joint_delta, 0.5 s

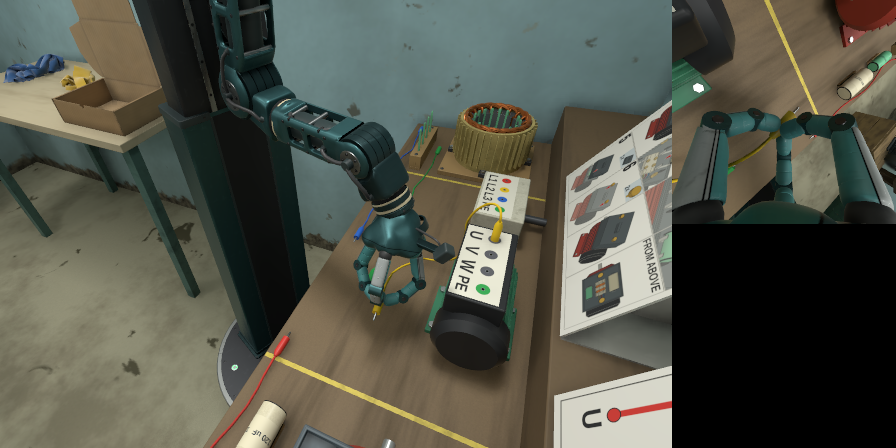R joints -5 -15 107 6 -59 119, 370 -34 859, 19 -46 -87, -59 -76 28, 5, tips 0 -14 138, 4 2 132, -12 7 138. Torso joints 812. Base. Camera 627 -317 1355, -59 47 -65, 65 76 -5

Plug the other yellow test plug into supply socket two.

R609548287537683447495t500508494i497499499m511494491 B500500500
